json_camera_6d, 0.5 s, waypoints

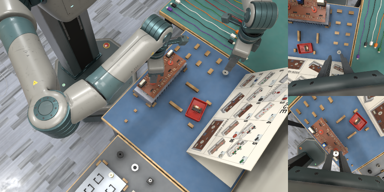R 33 -72 906, 0 40 92, 7 92 -40, 22. L 323 -122 929, -1 39 92, 42 -83 36, 35. Base. Camera 920, 0 -40 -92
{"right": {"position": [0.033, -0.072, 0.906], "rotation": [0.998, -0.060, 0.028, 0.067, 0.916, -0.396], "gripper": 0.022}, "left": {"position": [0.323, -0.122, 0.929], "rotation": [-0.907, -0.389, 0.160, 0.421, -0.834, 0.357], "gripper": 0.035}, "base": [0.000, 0.000, 0.000]}

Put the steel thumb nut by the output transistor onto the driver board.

{"right": {"position": [0.033, -0.067, 0.919], "rotation": [0.998, -0.061, 0.028, 0.067, 0.916, -0.396], "gripper": 0.000}, "left": {"position": [0.323, -0.122, 0.929], "rotation": [-0.907, -0.389, 0.160, 0.421, -0.834, 0.357], "gripper": 0.035}, "base": [0.000, 0.000, 0.000]}
